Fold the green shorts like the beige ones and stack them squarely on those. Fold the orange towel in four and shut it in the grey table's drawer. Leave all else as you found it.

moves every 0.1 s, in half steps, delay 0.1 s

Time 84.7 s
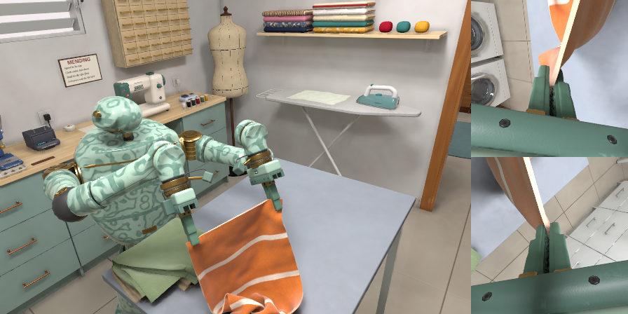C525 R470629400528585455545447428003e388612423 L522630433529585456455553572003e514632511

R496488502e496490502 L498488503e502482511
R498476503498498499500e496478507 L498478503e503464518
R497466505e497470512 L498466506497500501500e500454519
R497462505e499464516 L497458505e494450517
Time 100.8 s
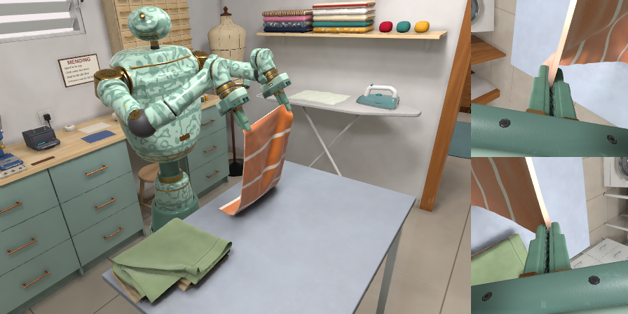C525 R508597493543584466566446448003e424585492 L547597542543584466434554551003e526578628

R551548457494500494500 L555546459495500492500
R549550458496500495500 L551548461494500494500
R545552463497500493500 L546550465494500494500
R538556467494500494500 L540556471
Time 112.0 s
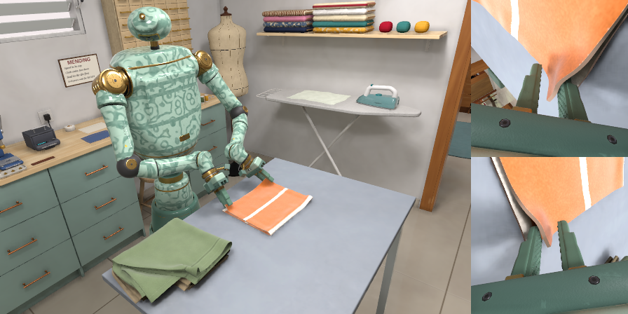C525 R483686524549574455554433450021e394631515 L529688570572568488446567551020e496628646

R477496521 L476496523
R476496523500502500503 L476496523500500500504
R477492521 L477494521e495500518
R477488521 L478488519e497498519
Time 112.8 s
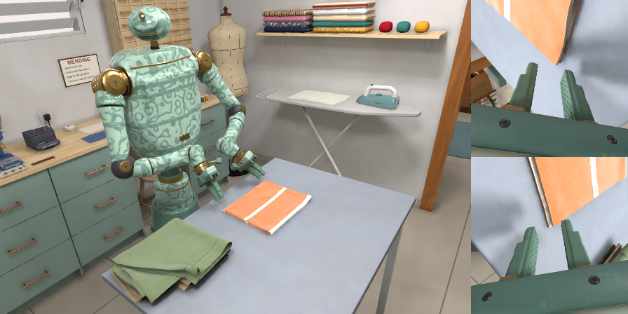C525 R474682532550574455555433450029e386634518 L519683579572568486445567550029e493629655

R502448489499494502500 L489446510479518518500
R502448489499492502500e501490479 L489444510478518519505
R502448489500492500500e501488477 L489442510478518519500
R501452491500494500500e500490481 L490446508482516517500
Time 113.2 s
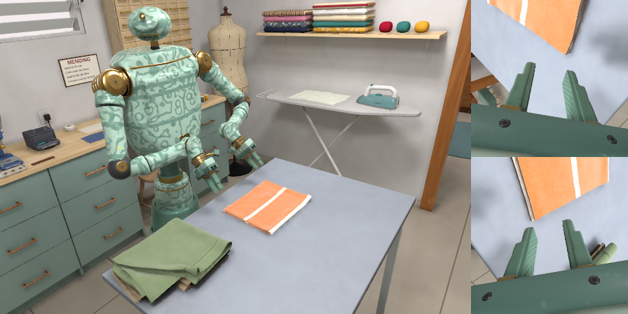C525 R474671530551574458558433453032e385633515 L517672582560573468443567547034e500621668

R502470494498496499500 L492466505488510511500
R501488498498498499503
hold
R500500500
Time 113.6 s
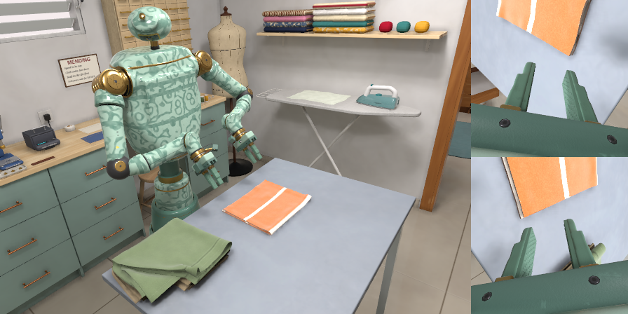C525 R474666529553574459559433455035e385631512 L516666582552574459441567546034e504614675

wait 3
L500498500
hold
R500500500
hold
hold
B500501499
B499504492
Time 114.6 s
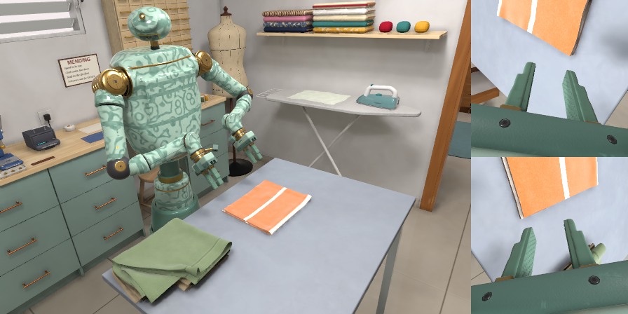C525 R474666529553574458559433455035e385631512 L516666582553574459441567546034e504614675

B497509480
B494516465
R501498503 B493522452
B492527441
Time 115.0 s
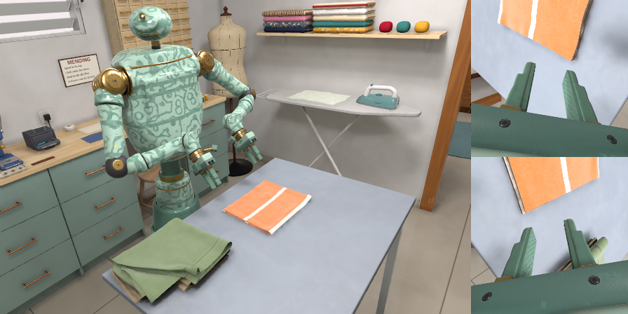C525 R471666529550574456556433451035e381631518 L516666580550574456444567549034e509614673

B491531433
B490534428
B490535426
B490534427
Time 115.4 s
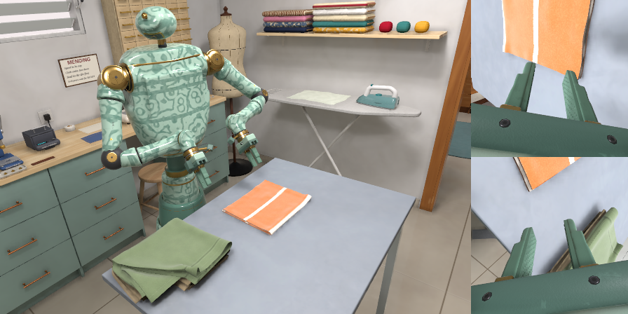C525 R461666531541574447546433442035e371631536 L514666572541574447455567559034e526614665

B491532431
B492528439
B493523450
B494517463
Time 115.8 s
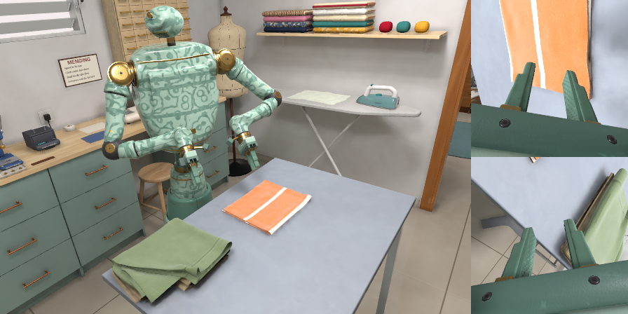C525 R450666535528574439532433433035e363631561 L511666563528574439469567568034e544614650

R498500499 B496511478
hold
hold
hold
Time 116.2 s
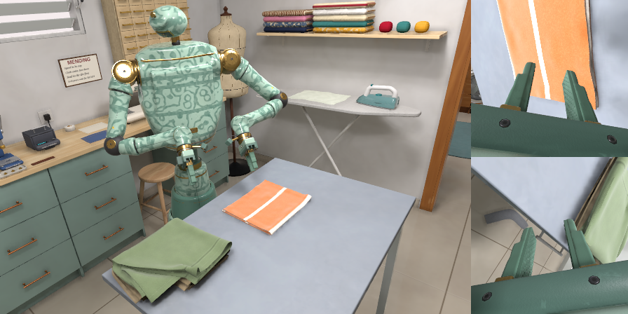C525 R448666536525574437528433431035e362631566 L510666561525574438473567569034e546614647

hold
hold
hold
R500498500 L500498500
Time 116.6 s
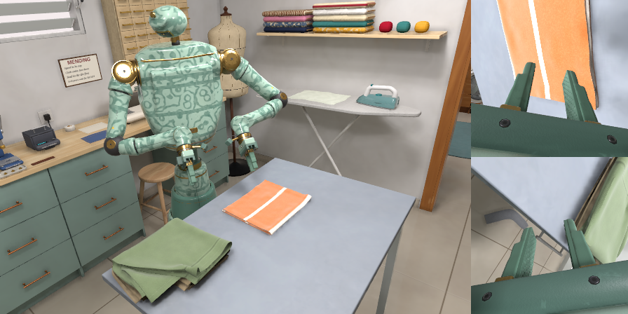C525 R448666536525574438528433431035e362631566 L510666561525574438472567569034e546614647

Re503514499 Le503510499
Re503526499 Le507518497
R500498500e504532500 L500498500e508524495
Re506536502 Le508526495
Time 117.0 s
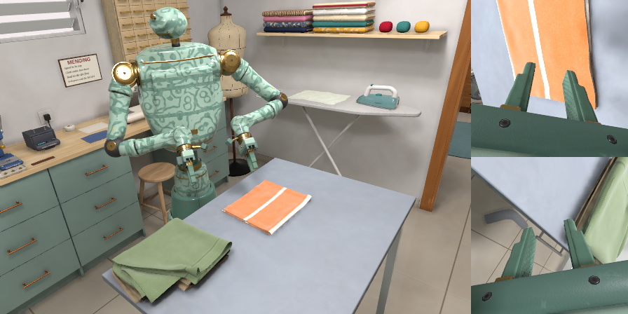C525 R448666536525574438528433431035e363636566 L510666561525574438473567569034e547617647

Re509542501 Le508530495
Re511546502 Le509534494
Re513548501 Le508534491
R500500500e515548503 L498498499e508536488
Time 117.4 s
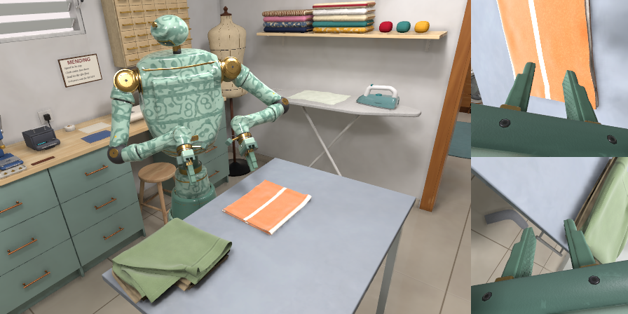C525 R448665536525574438528433431035e365645566 L510665561525574438472567569034e549623646

Re516548505 Le506536490
Re517544506 Le506532490
R499500502e516540505 L500500500e506528490
Re515532507 L500502500e504524491
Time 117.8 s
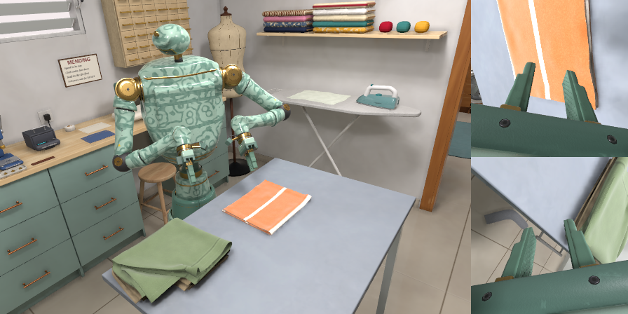C525 R448666536525574438528433431035e367653567 L510665561525574438473567569034e550629644

R498502499e511524505 Le502518494
Re508514503
hold
hold
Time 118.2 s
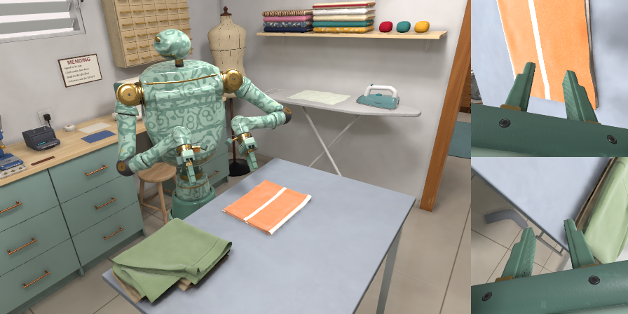C525 R448666536525574438528433431035e370658568 L510666561525574438473567569034e551633643

R469514489493490496500
R437530479485482490503
R420536473483476486500
R423534472484476488504
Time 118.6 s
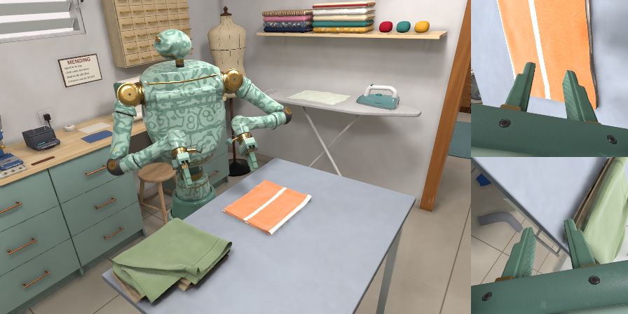C525 R441669534531570436530428437036e356653562 L510666561525574438473567569034e551633643

R425534473484476488500
R426536474484476488500
R430542472484478488500
R438550467486480489500
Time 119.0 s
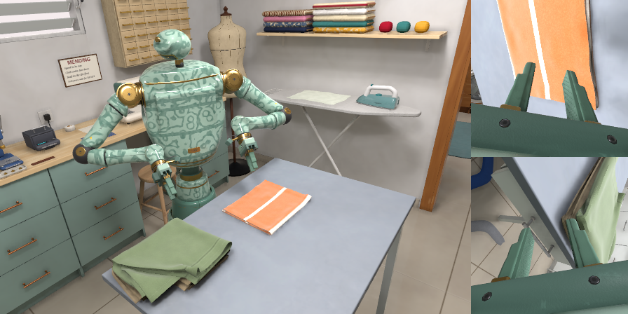C525 R424678527550557435532418453040e324630560 L510666561525574438473567569034e551633643

R444554464487480491500 L500500500
R446554465487482491500
R443554466488482490500e481484514
R443554466489482491500
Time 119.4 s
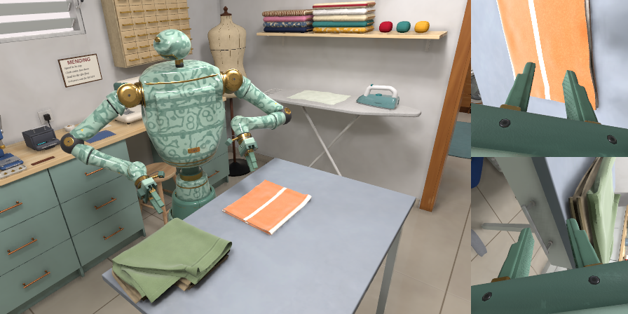C525 R412689519562546437531411465040e317624563 L510666561525574438473567569034e551633643

R445554467488482492500
R449552472488484492500
R468532484492488495500
hold
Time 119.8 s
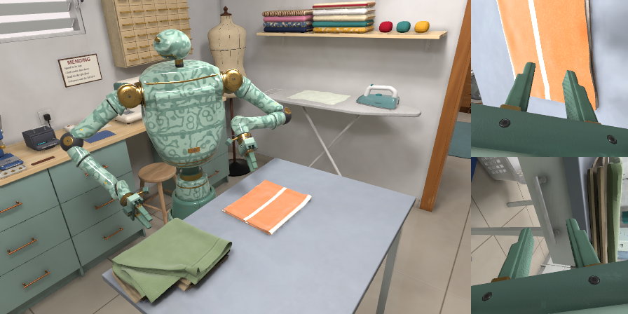C525 R401699513571539441530408475040e317626565 L510666561525574438473567569034e551633643

hold
hold
R500500500
hold
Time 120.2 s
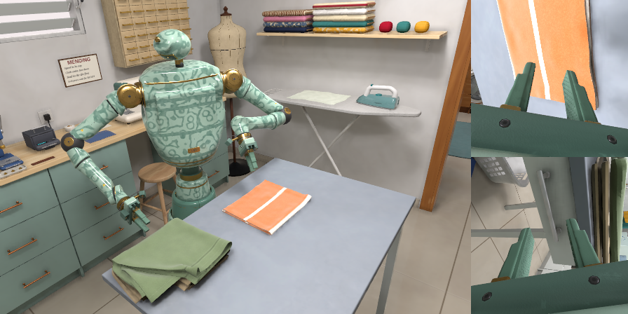C525 R400701513573537443529407477040e317626565 L510666561525574438473567569034e551633643

R508506491498500499500
R521516471495500492500
R531526456491500487497
R535528453490500489500
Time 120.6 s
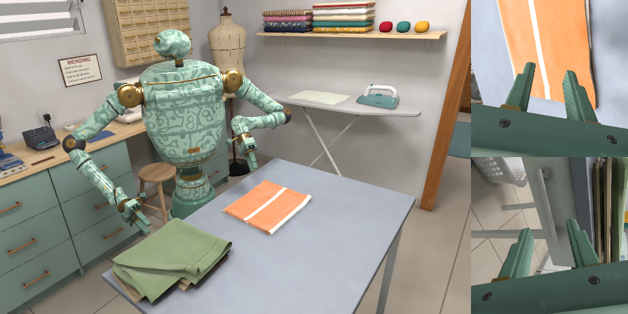C525 R402703510574534442527406479040e320629564 L510666561525574438473567569034e551633643

R534530455490502489500
R532530454490502489500
R530524460492500490500
R528516471
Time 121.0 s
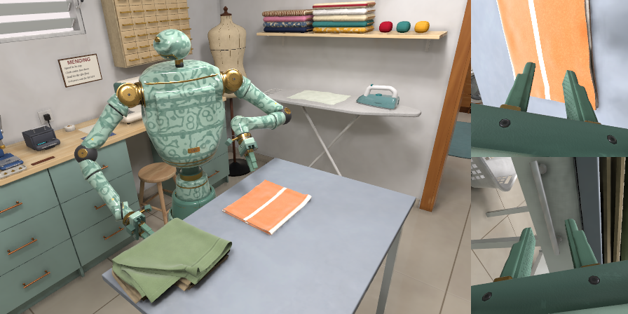C525 R409709500577523440518403486037e333639560 L510666561525574438473567569034e551633643

R527508477
R525506480
R525508480
R527508480
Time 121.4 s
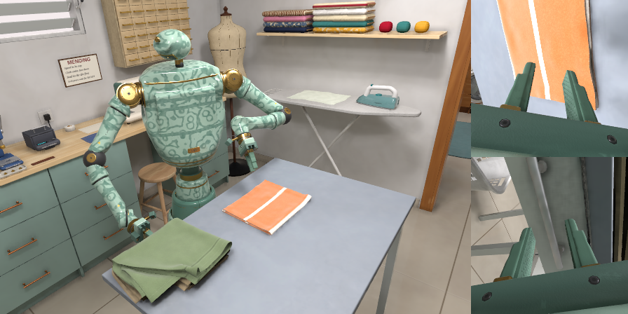C525 R416712493577520440516402488037e343643557 L510666561525574438473567569034e551633643

R521504485
R510500492
hold
hold
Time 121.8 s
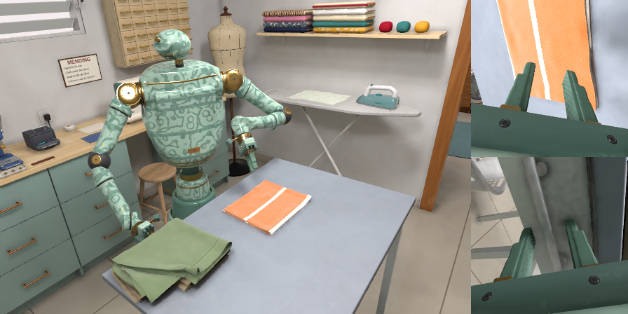C525 R420713491577520440516402488037e346644555 L510666561525574438473567569034e551633643

R499500502
hold
hold
R499500502
hold
R499500502
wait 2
R500500500500500500463
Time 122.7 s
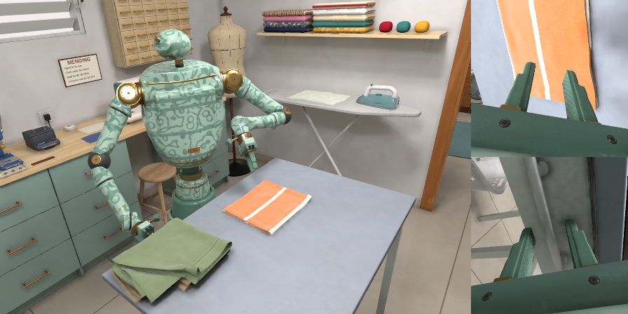C525 R419713491577521440516402488037e346644556 L510666561525574438473567569034e551633643

hold
hold
R499502502
hold
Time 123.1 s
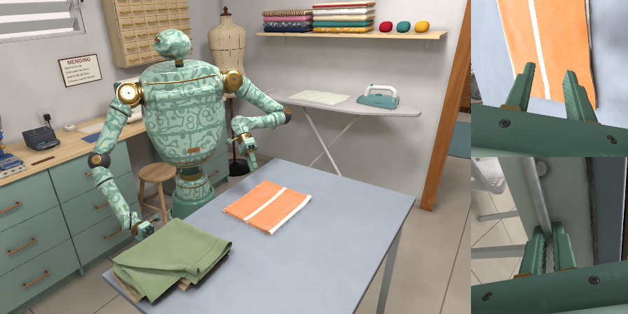C525 R419712491577520440516402488010e346644555 L510666561525574438473567569034e551633643

hold
R494502506
R490502508
R486502510
R484502514
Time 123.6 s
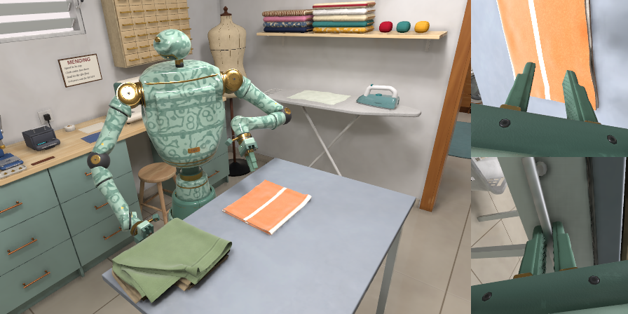C525 R419712491577520440516402488010e345644556 L510666561525574438473567569034e551633643

R476502518
R469502526
R464502529
R464502529
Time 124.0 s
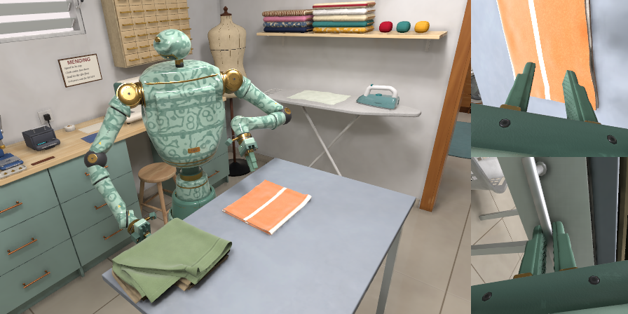C525 R414712495577520439516402488010e341643558 L510666561525574438473567569034e551633643

R466502528
R466502528
R464502529
R464502529
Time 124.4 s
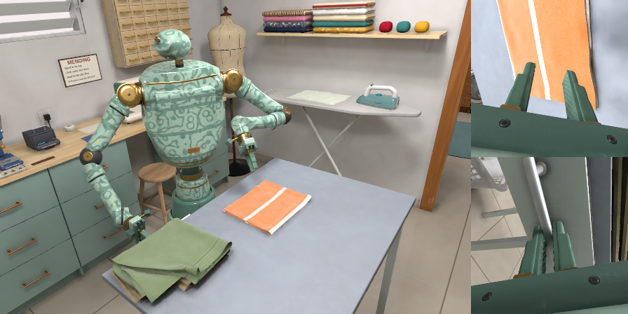C525 R406712501577520439516402488010e334641561 L510666561525574438473567569034e551633643

R464502529
R464502529
R464502529
R464502529
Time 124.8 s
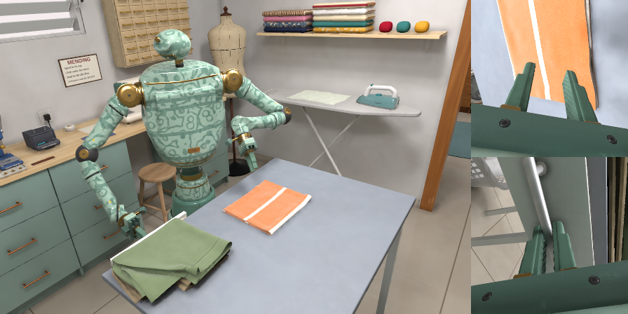C525 R399712507577520439516402488010e329639564 L510666561525574438473567569034e551633643

R464502529
R466502528
R466502528
R464502529
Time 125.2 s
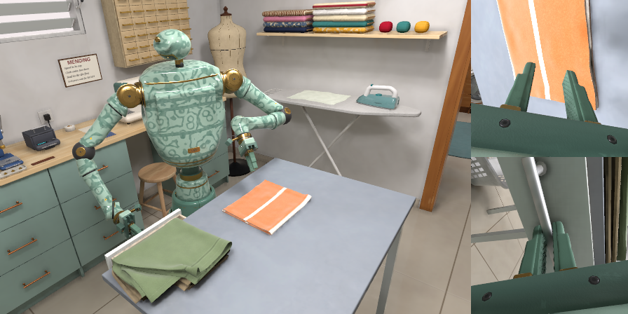C525 R393712512577520439516402488010e326637566 L510666561525574438473567569034e551633643

R464502529
R464502529
R464502529
R468502527
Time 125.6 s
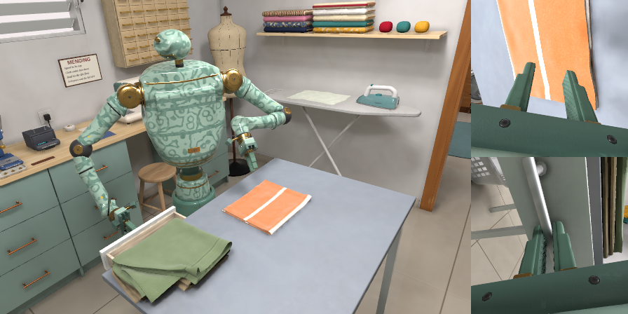C525 R385712518577520439516402488010e321635570 L510666561525574438473567569034e551633643

R479502518
hold
hold
R498502503
R495502504502500501506
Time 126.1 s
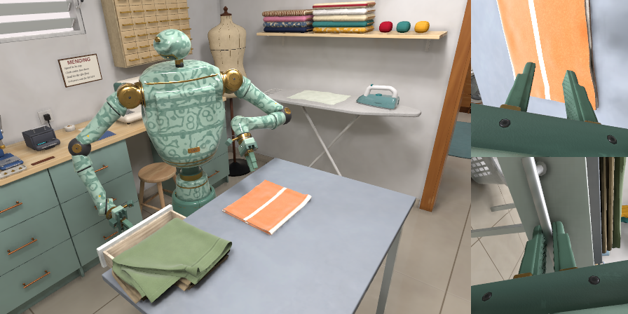C525 R383712520577520439516402488010e320634570 L510666561525574438473567569034e551633643

R490502508
R484502514
R480502516
R480502516
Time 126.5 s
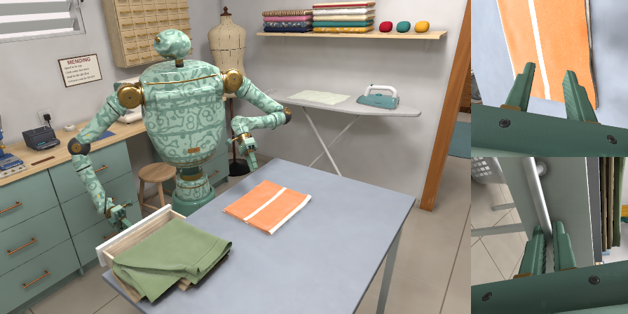C525 R380712522577520439516402487010e319633571 L510666561525574438473567569034e551633643

R480502516
R480502516
R479502518
R479502518
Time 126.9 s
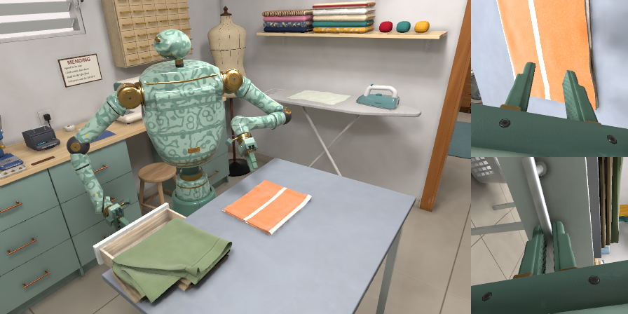C525 R377712524577520439516402487010e318633572 L510666561525574438473567569034e551633643

R480502516
R482502517
R480502516
R480502516
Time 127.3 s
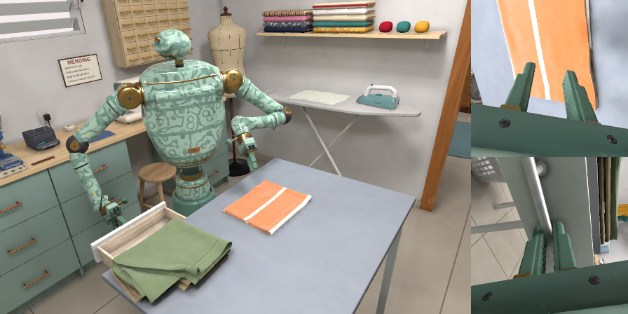C525 R373712528577520439516402487010e317631574 L510666561525574438473567569034e551633643

R480502516
R482502517
R487502513
hold
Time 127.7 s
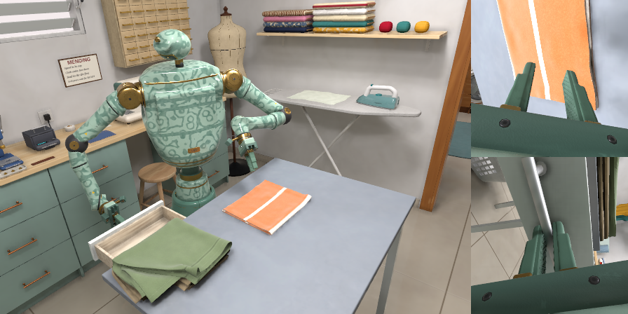C525 R370712530577520439516402487010e316631575 L510666561525574438473567569034e551633643

hold
hold
R493502507
R488502511
R483502515
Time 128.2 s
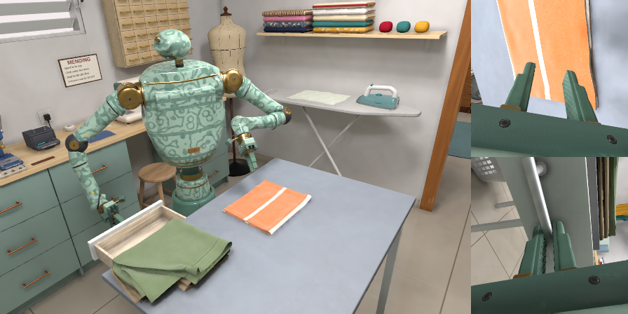C525 R369712530577520439516402487010e316631575 L510666561525574438472567569034e551633643

R478502519
R474502522
R473504523501500503500
R472506525
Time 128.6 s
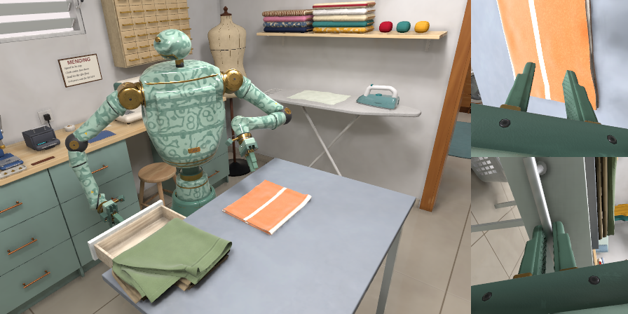C525 R368712532577520439516402488010e315630576 L510666561525574438472567569034e551633643

R472506525
R469508526
R472510525502498504506
R484500511500498500506
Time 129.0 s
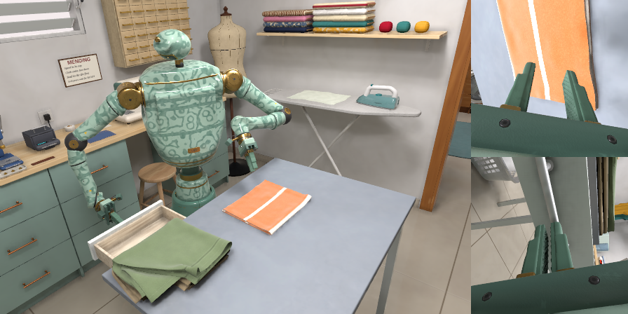C525 R363713536577521439516402487006e314630577 L510666561525574438473567569034e551633643

R495498504500500500506
R499498502500500500506
R500500500500500500490
R500500500
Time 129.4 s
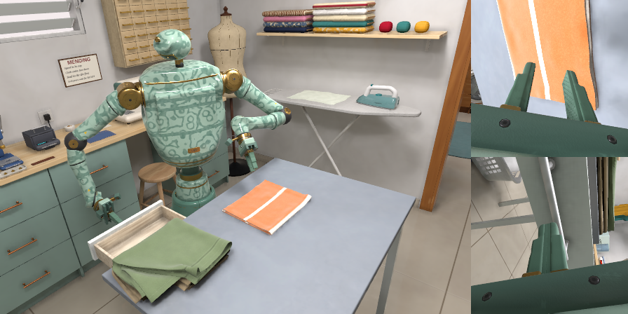C525 R362713537577521440517402487000e314630578 L510666561525574438473567569034e551633643

R500498500500500500508 L500500500500500500503
R496476500504504500500 L504498493503504499500
R493448500510508499507 L509494482507510497500
R490432501513510499500 L512494477509512497500
